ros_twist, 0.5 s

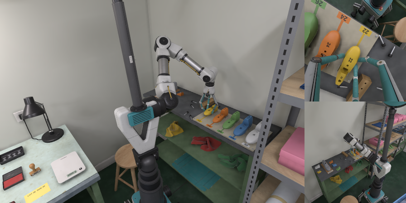R 109 -575 35, 3 1 -100, 99 14 3, 37, tips 0 -45 199, 12 9 200, -12 8 201. Base. Camera -764 304 813, 78 -39 -49, -49 -87 -9

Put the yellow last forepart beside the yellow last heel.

twist: {linear: {x: 0.000, y: 0.000, z: -0.024}, angular: {x: 0.00, y: 0.00, z: -0.02}}
gripper: {position: 0.022}
thumb: {thumb_x: 0.000, thumb_y: 0.000, thumb_z: 0.000}
index: {index_x: 0.000, index_y: 0.000, index_z: 0.000}
middle: {middle_x: 0.000, middle_y: 0.000, middle_z: 0.000}
cmd_vel: {linear: {x: 0.000, y: 0.000}, angular: {z: 0.000}}
